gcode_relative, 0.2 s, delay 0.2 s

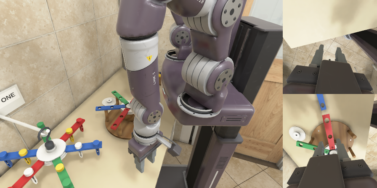R 261 -204 987, -1 0 -100, -93 37 0, 38. L 221 282 986, -1 -1 -100, -71 -70 1, 38. Base. Camera 235 596 1465, 0 -83 -56, -100 -1 1

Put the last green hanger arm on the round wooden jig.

T1 G91 G1 X2.3 Y1.8 Z-0.2 A-0.1 B0.1 C0.0 S38.1
T2 G91 G1 X2.3 Y1.8 Z-1.1 A-0.1 B0.1 C0.0 S37.8
M100 (base) -14.9 -8.6 0.0
